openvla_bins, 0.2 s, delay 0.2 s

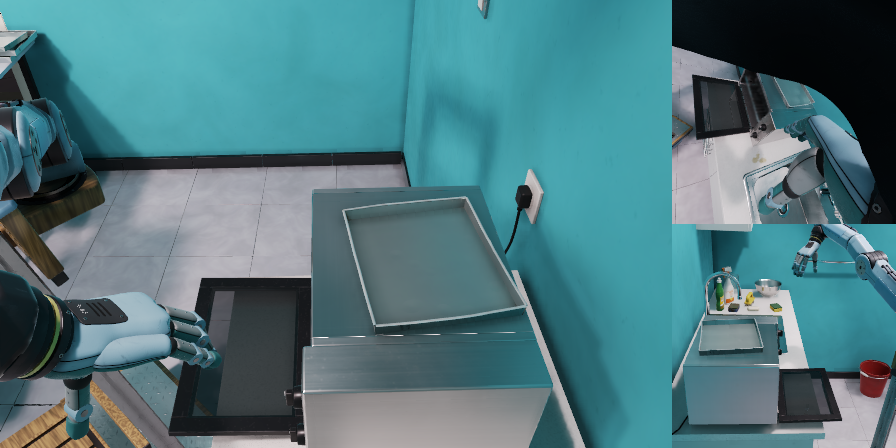R -184 147 529, 1 77 64, 69 -47 55, 96, tips 15 -12 123, 21 106 124, 4 106 125, -13 107 122, -28 104 102. Camera 893, -1 -77 -64

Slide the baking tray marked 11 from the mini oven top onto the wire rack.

132 126 133 128 140 138 246 128 134 129 128 122 129 128 122 128 128 122 128 128 124 130
